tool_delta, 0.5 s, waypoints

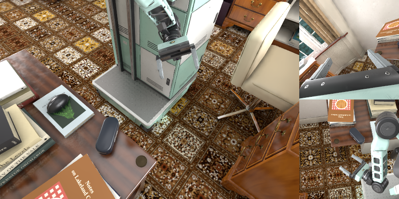R 112 414 422, 9 13 -99, -92 39 -3, 110. Camera 674, 3 81 58, 100 -3 0

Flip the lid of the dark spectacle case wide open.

R478690548489462503480
